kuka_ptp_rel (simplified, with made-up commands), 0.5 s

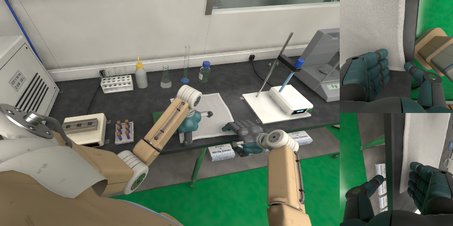R joints 29 -7 62 25 -63 -42, 635 24 1, 36 52 -78, 56 55 62, 73, tips 0 -51 180, 43 48 184, 14 48 184, -14 48 184, -43 48 184. L joints 17 4 95 4 -109 49, 486 236 28, 2 2 -100, -72 -69 -3, 44, tips 0 36 180, 43 -34 183, 14 -34 183, -14 -34 183, -43 -34 183. Torso joints 643. Camera 84 46 689, 55 38 -75, 57 -82 0

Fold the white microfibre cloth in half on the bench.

R: PTP_REL {A1 0.05, A2 0.10, A3 -0.79, A4 0.28, A5 0.66, A6 -0.38}
R: GRIP(73.4)
L: PTP_REL {A1 0.06, A2 0.03, A3 0.11, A4 0.04, A5 -0.18, A6 0.03}
L: GRIP(47.5)
L: SET_thumb({thumb_x 0.0, thumb_y 1.7, thumb_z -0.3})
